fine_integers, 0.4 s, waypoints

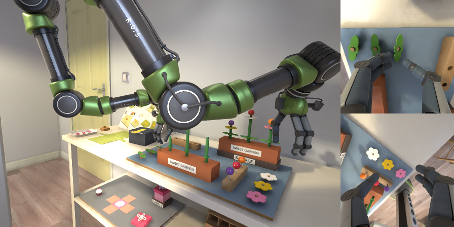R 544 -489 947, 0 0 -100, -62 -78 0, 79, tips 0 -49 146, 12 47 147, -12 47 147. L 527 35 836, -1 11 -99, 100 4 0, 22, tips 0 20 146, 12 -19 147, -12 -19 147. Camera -75 -640 1114, 68 71 -16, 72 -69 3
54438,-48854,94666,29620,-10339,0,7925,0,-4899,14562,1151,4736,14694,-1151,4735,14694,52706,3483,83561,-21217,-22029,-1120,2216,0,2040,14552,1151,-1893,14696,-1152,-1880,14693

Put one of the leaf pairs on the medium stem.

54444,-48906,94616,29640,-10416,78,7900,0,-4870,14558,1151,4769,14693,-1151,4769,14693,52552,5462,82050,-20518,-22744,-1122,3390,0,2591,14530,1151,-2459,14683,-1151,-2461,14704
